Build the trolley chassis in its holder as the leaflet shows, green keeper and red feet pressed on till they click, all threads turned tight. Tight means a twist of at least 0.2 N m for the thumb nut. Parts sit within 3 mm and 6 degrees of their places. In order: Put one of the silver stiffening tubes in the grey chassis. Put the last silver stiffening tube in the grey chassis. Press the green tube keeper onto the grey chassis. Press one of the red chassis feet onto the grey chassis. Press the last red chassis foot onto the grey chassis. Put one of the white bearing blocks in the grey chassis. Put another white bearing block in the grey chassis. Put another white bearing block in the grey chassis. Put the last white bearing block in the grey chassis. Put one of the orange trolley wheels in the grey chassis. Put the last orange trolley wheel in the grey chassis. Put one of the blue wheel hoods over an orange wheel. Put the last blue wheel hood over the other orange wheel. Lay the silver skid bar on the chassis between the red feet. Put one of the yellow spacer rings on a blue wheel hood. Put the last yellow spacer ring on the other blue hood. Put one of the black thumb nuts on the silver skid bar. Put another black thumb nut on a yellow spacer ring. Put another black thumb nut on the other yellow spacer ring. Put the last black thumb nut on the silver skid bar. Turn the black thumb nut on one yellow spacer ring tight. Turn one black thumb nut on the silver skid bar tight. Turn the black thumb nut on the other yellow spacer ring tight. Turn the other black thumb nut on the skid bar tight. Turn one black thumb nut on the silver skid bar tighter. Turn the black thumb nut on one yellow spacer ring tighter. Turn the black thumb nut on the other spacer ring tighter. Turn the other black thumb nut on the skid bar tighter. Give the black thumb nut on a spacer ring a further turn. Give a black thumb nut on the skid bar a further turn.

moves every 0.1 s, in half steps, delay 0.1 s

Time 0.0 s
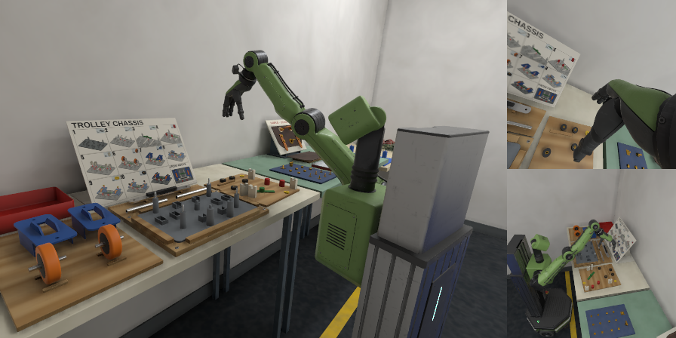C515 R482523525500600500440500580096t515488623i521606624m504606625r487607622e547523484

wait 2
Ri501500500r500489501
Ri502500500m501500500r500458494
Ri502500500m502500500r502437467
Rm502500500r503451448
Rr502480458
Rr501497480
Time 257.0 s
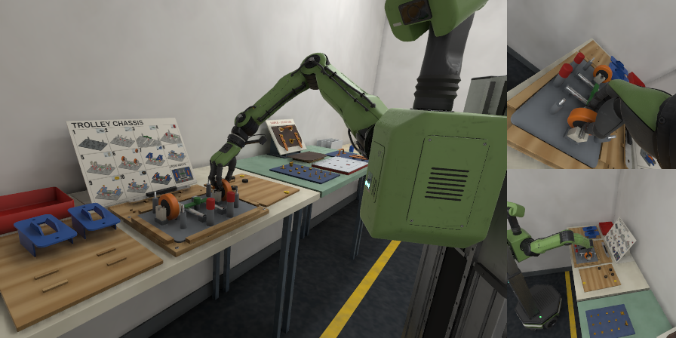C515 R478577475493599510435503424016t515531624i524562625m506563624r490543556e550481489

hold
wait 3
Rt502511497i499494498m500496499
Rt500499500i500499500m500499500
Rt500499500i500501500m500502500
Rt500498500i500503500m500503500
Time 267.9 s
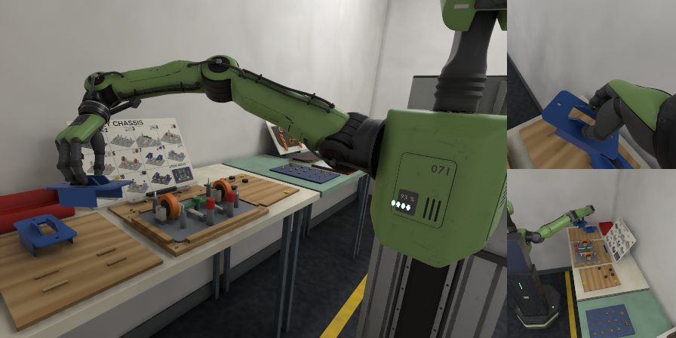C515 R419550389516598486487488402030t515525624i524570625m506570625r490542557e480492432

R562508437496474500500
R552510449497480499500
R538514465498486501500
R523512481498492501500t502527491m500487496r500501499
hold
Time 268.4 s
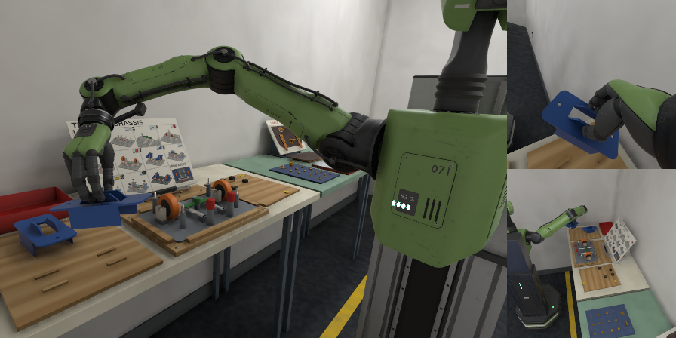C515 R431553377518597487504486401030t515525624i524570625m506570625r490543556e481489431

hold
hold
hold
B500500498
B500500490
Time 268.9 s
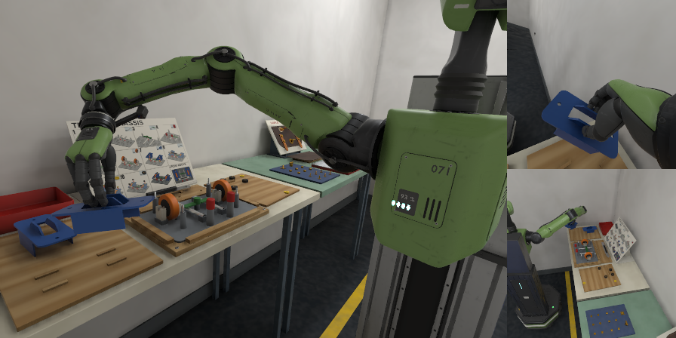C515 R431553377519597487504486401030t515525624i524570625m506570625r490543556e482489432

B500500479
R501500502 B500500468
B500500458
R501500502 B500500449
B500500441
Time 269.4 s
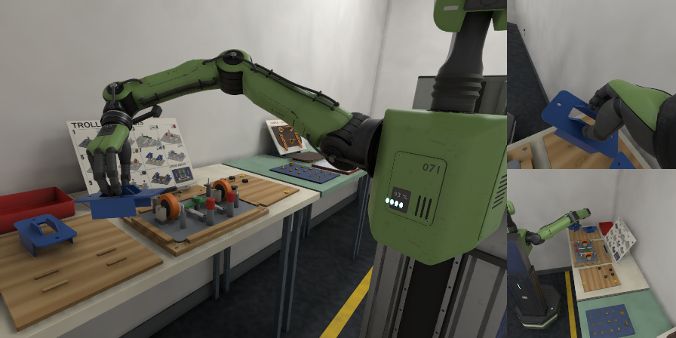C515 R433553402516597484489486402030t515525624i524570625m506570625r490543556e489489446

R501498502 B500500434
R501498502 B500500429
B500500426
B500500423
B500500422
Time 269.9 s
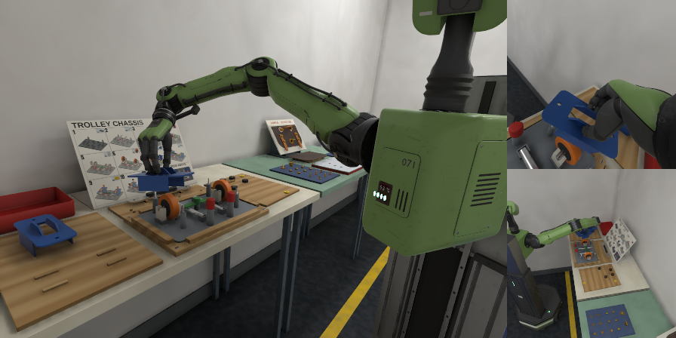C515 R444553441512597481465486407030t515525624i524570625m506570625r490543556e512489471

B500500422
B500500425
B500500429
B500500434
B500500441
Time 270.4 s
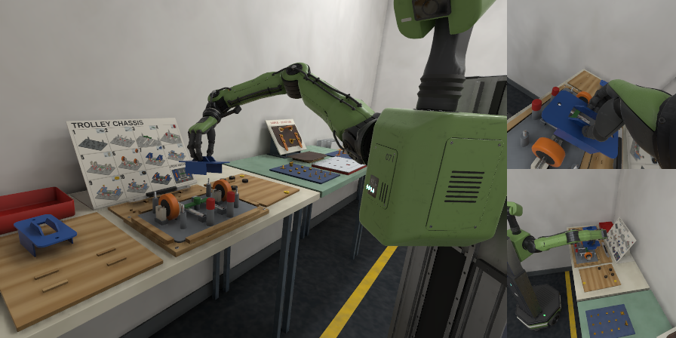C515 R467553480506597478441486421030t515525624i524570625m506570625r490543556e541489490

B500500449
B500500458
B500500467
R499500497 B500500478
B500500489
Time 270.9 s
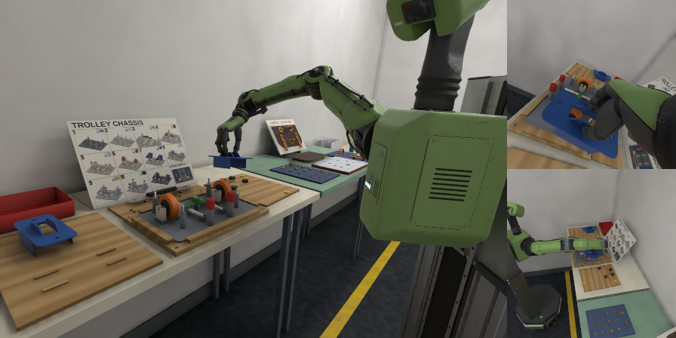C515 R484553497503597477429486431030t515525624i524570625m506570625r490543556e558489497

R497500497
hold
hold
hold
R498498495
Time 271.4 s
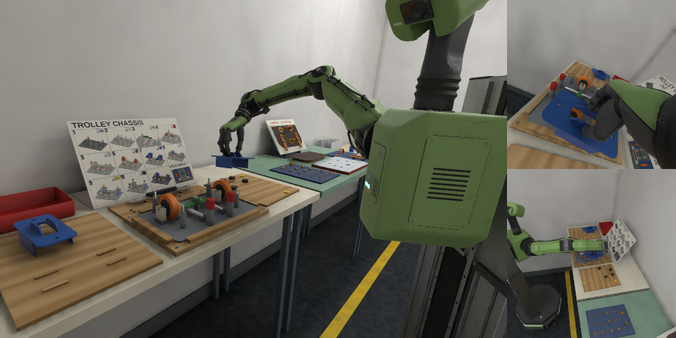C515 R484553498503597478429486431030t515525624i524570625m506570625r490543556e559489497

R488494470506494500500
R480490441513488501500
R473498416517484500500e475452466
R475516406521484502500
R484544427517490500500
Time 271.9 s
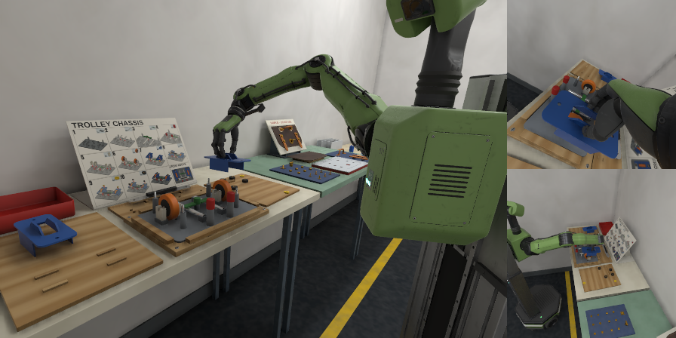C515 R479554481504599491437495422030t515525624i524570625m506570625r490543556e553480490

R493560458513498501500
R498560482506502502500
R501544496504504501500
R502524501
R501506498
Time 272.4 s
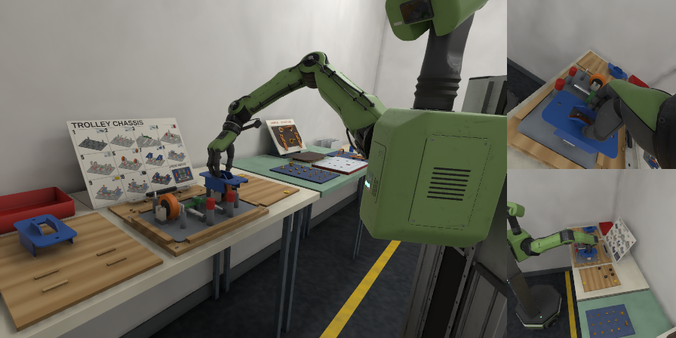C515 R478567476504600498437501423030t515525624i524570625m506570625r490543556e549481488

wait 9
R500500500
hold
hold
hold
R500500500
hold
hold
hold
hold
hold
R500512500501502503500
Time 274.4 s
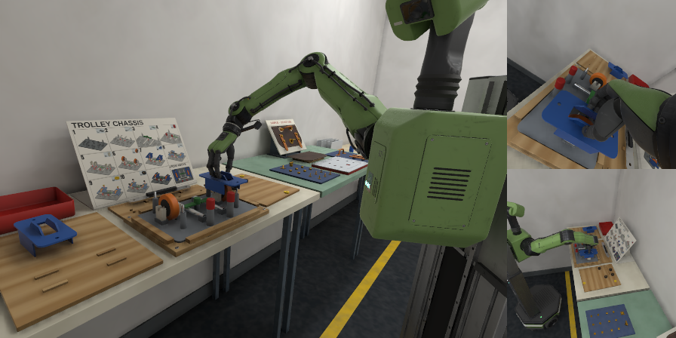C515 R478567476504600498437501423030t515525624i524570625m506570625r490543556e549481489

R501522498502502505500
R501520498
R500512500502500501500
R499508497
R499506497502500501500
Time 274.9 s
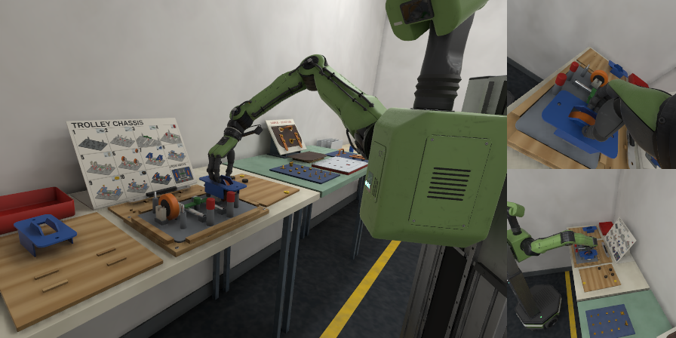C515 R478572476502600499436500423030t515525624i524570625m506570625r490543556e549483489

hold
R500500500
hold
hold
R503506499503500499500e493492502
R503514499504500500500
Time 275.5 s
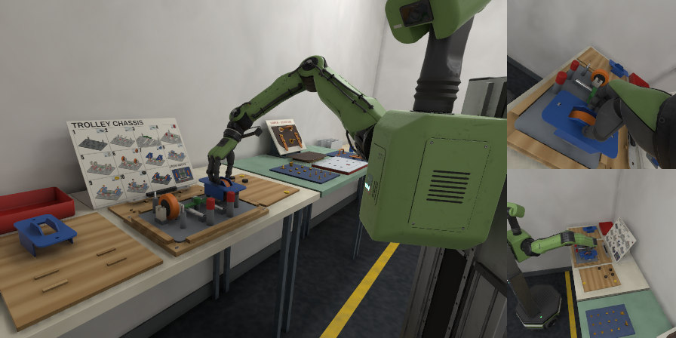C515 R478573476502600500436501423030t515525624i524570625m506570625r490543556e548483489

R501518498504500500500
R501520498504500500500
hold
hold
hold
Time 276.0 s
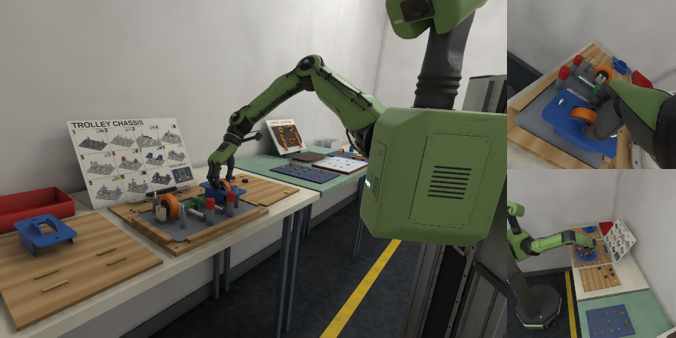C515 R478576476502600503436503423030t515525624i524570625m506570625r490543556e547483489

hold
hold
hold
hold
R500502500t501514497i499493499m500493498
Rt499500500i500499500m500499500
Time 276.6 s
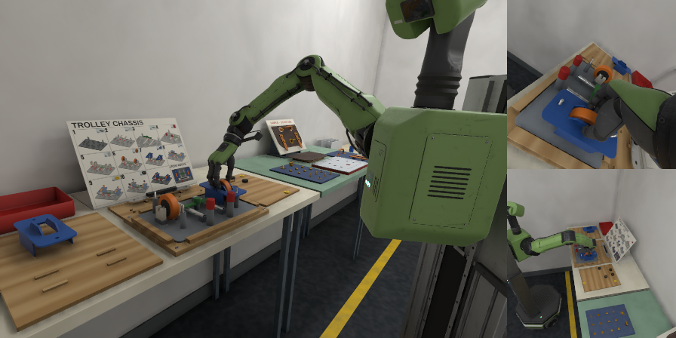C515 R478576476502600503436503423030t515525624i524570625m506570625r490543556e547483489

Rt500499500i500502500m500501500
Rt500498500i500503500m500503500
Rt500497500i500504500m500504500
Rt500492500i500507500m500507500r500499502
Ri500507500m500507500r500499505
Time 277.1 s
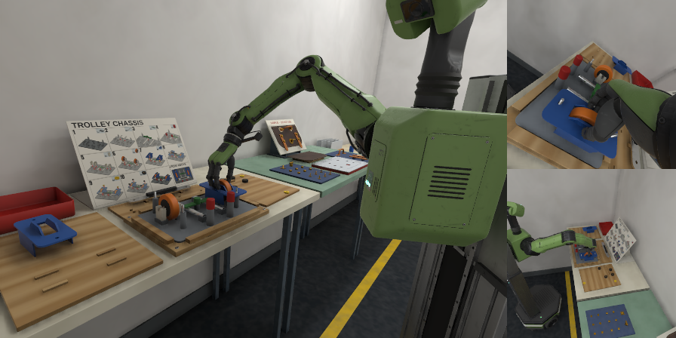C515 R478576476502600503436503423041t514519624i524575625m506575625r490543556e546483489

Rt501496500i500506500m500506500r500499505
Ri500502500r500499505
Rr500499505
R500482500497498501500r500499504
R499452504494494500500r500499503
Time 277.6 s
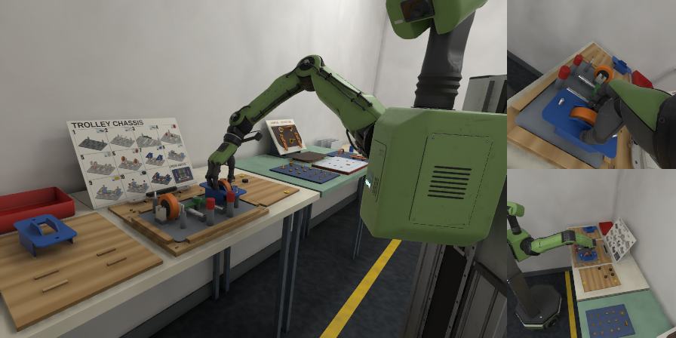C515 R478575476502600502436503423050t515515624i524580625m506581625r490541564e547482489

R503438525488496497500i500498500m500498500
R511448560482502497500
R518470585480508496500m500498500
R524490591482512497500
R523502578488512497500
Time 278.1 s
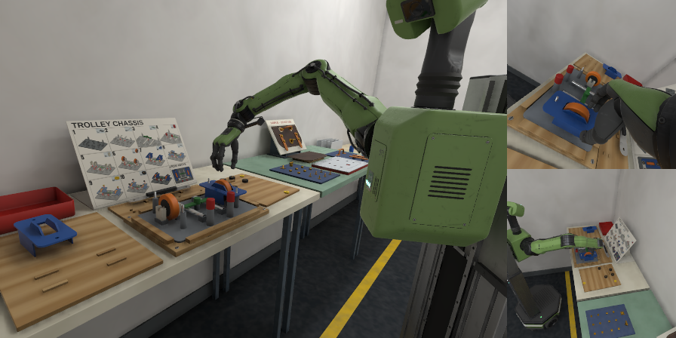C515 R481564492503599487434492426048t515515624i524579625m506579625r490540566e554488495

R518504557494510500500
R510502534496506499500
R505502515
hold
hold
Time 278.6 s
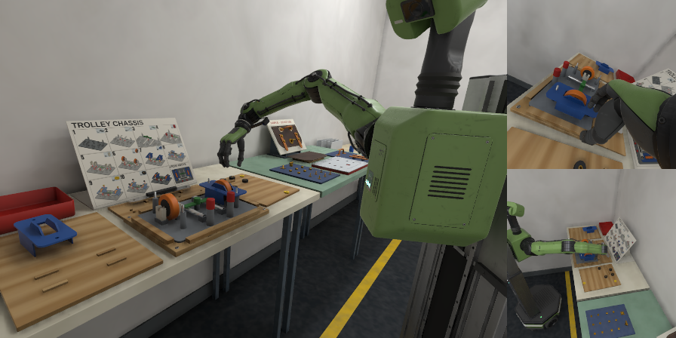C515 R485565500503598483430490429048t515515624i524579625m506579625r490540566e556492498

hold
B500500502
B500500508
B500500518
R499500497500500500500 B500500528
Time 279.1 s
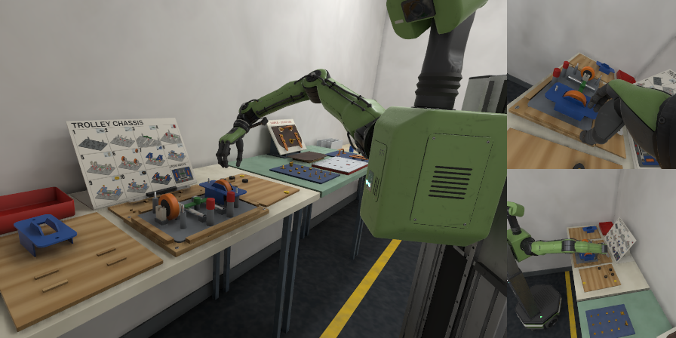C515 R482565498503599483432490427048t515515624i524579625m506579625r490540566e553492497

R497500497 B500500537
B500500545
R499498497 B500500552
B500500559
R499500497 B500500565
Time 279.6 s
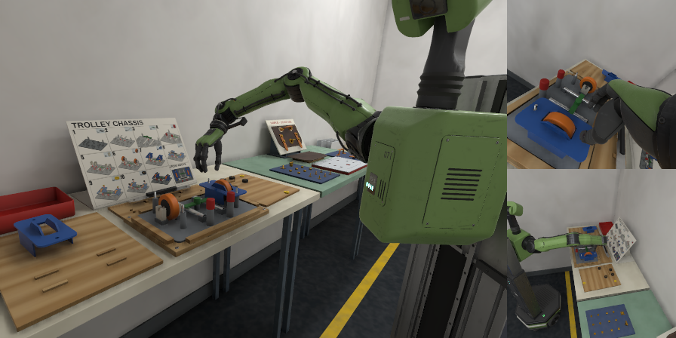C515 R459564472507599484448490415048t515515624i524579625m506579625r490540566e533492488

R499500497 B500500570
B500500574
B500500578
B500500580
B500500581
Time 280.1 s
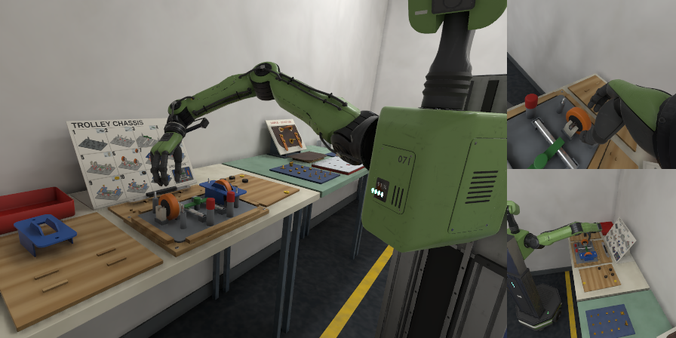C515 R440565434511599486472490405048t515515624i524579625m506579625r490540566e504492466

B500500580
B500500579
B500500576
B500500573
B500500568
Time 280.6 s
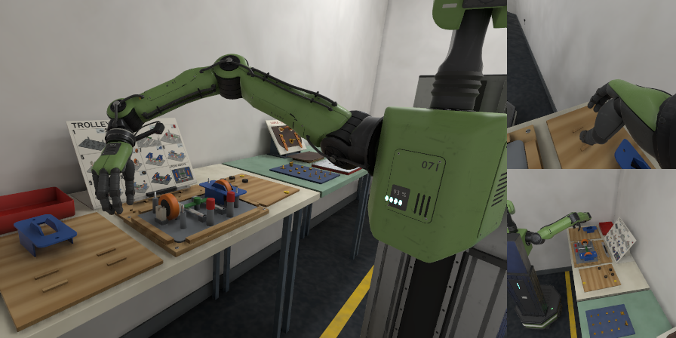C515 R430565387514599490501490401048t515515624i524579625m506579625r490540566e482492436

B500500562
B500500555
B500500548
B500500540
B500500532
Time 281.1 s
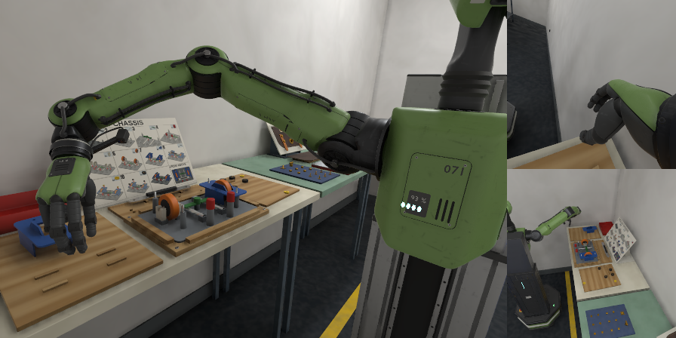C515 R432565354516599493521490403048t515515624i524579625m506579625r490540566e473492413

R500500502 B500500522
R498500502 B500500513
hold
hold
hold
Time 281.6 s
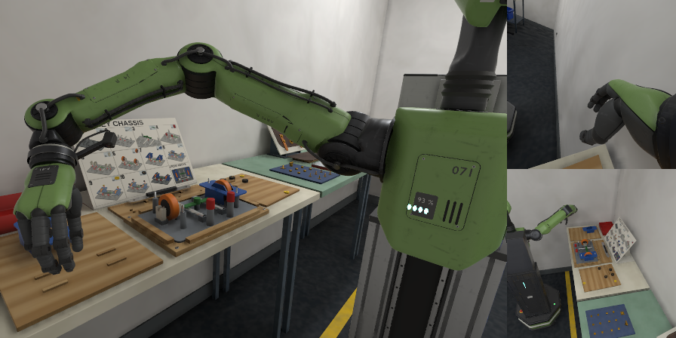C515 R433565346516599494526490404048t515515624i524579625m506579625r490540566e471492407

R500500500
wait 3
R500502500
R500504500
R500504500e500506500
hold
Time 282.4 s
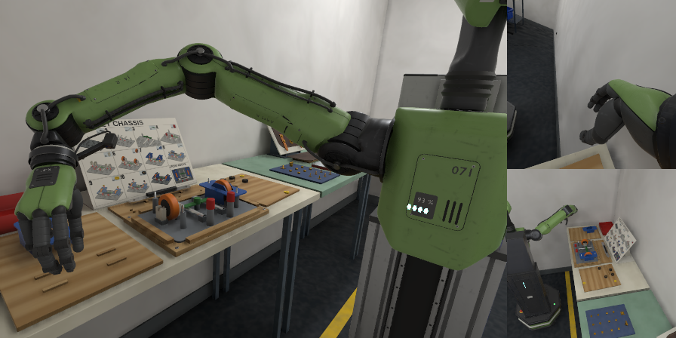C515 R433565347516599494525490404048t515515624i524579625m506579625r490540566e471493407

hold
hold
hold
R475494518500510500500t500499500i500501500m500501500
R446490541500520498500
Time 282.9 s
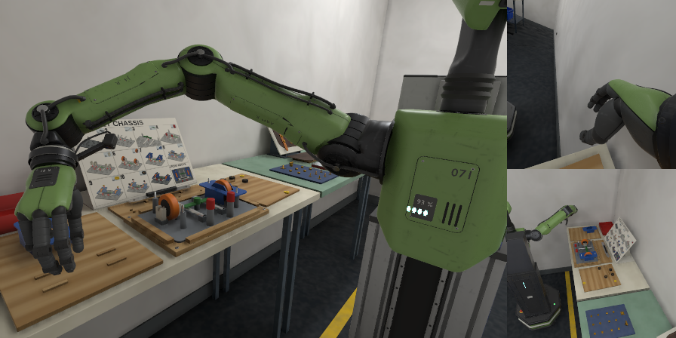C515 R430565348516599493523490403048t515515624i524579625m506579625r490540566e471494408

R428488558500528498500
R422488567502532500500
R420490569503534504500
R422494573505536505500
R423498577507536507500
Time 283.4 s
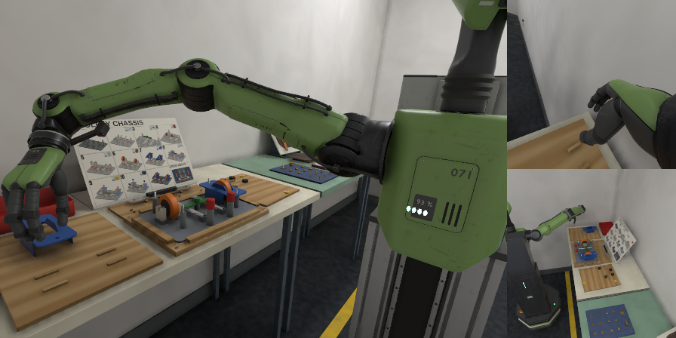C515 R410562367513599490493491401050t515515624i524579625m506580625r490540566e470500412

R425500579507536509500
R427500578508536511500
R430502580510536513500
R432500582512536514500e494522499
R436502581515536516500e494514499
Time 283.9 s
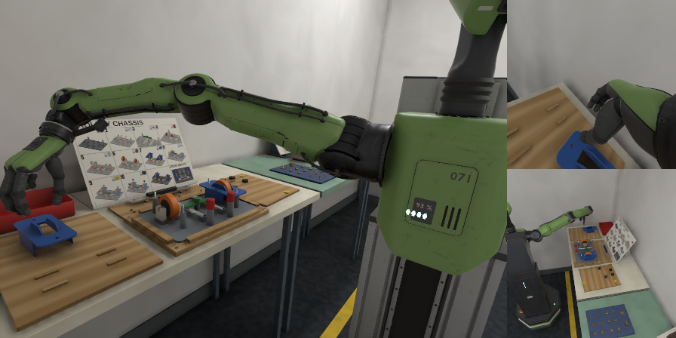C515 R390562389500600496460496409050t515515624i524579625m506580625r490540566e468508413

R447516573515532516500
R459536559514526514500
R473544533510516511500
R489544510505508505500
R498528500
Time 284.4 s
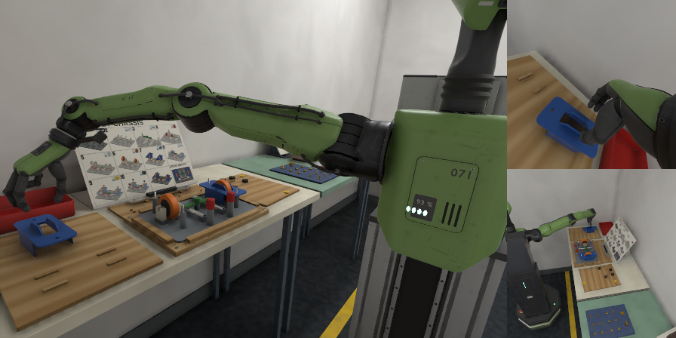C515 R381571403490599507442500418050t515515624i524579625m506580625r490540566e468512415

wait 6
R502498498
hold
hold
hold
R499518496502500502500
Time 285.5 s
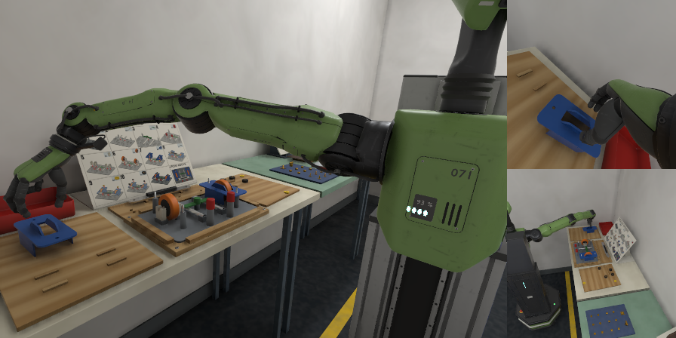C515 R381572402490599507442500418050t515515624i524579625m506580625r490540566e468512415

R501534494503500504500
R501536496503500504500
R500530500503500504500
R500524500503500504500
R502518500
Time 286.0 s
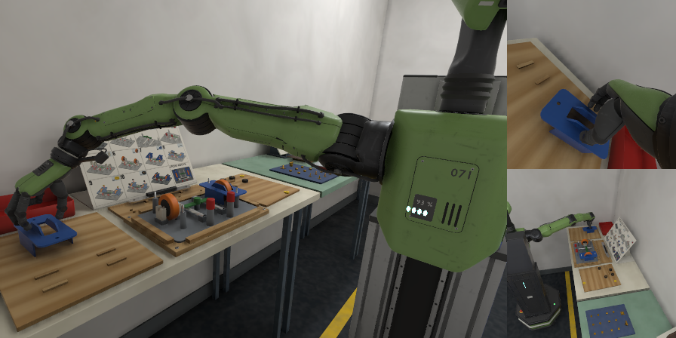C515 R381581402487599510442500418050t515515624i524579625m506580625r490540566e468513416

R500510500500500502500
R500504500
hold
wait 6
Rt500505500i500495500m500495500
hold
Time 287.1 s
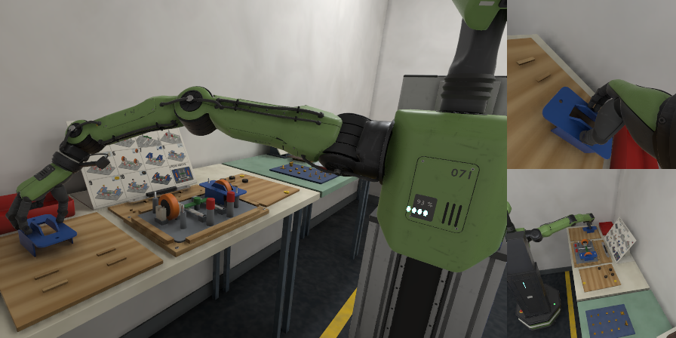C515 R381582402486599510442500418048t515515624i523579625m506579625r490540566e468514417

Rt500505500m500495500
Rt500504500i500495500m500495500
Rt500504500m500495500
Rt500504500i500495500m500495500
R500502500t500501500i500495500m500495500
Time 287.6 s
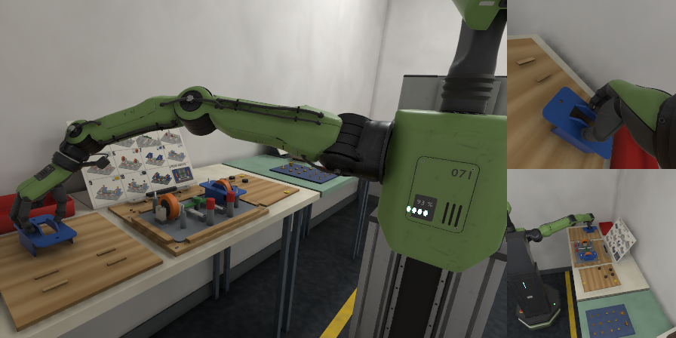C515 R381582402486599510442500418035t515522625i523572625m506571625r490540566e468514417

Rt500499500i500495500m500500499
Ri500495500
Rt500507499i500498500m500496499
Rt501519496i499493498m500491498r500500498
Rt502528492i499488497m500487496r500500497
R500490502500498498500t503529491i499487496m499486495r500500497
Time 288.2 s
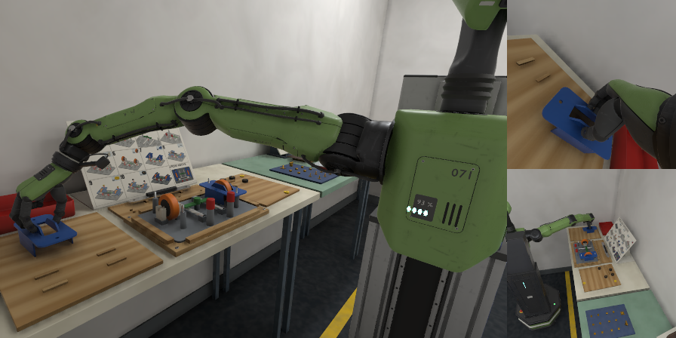C515 R381582402486599510442500418031t515523624i523569625m507569625r490540564e468514417

R500466502499496496500t503529491i499486496m499485495r500500497
R498438498497494496500r500500497
R500418498497492496500r500500497
R503406493497492496500r500501497
R508402485495492497500
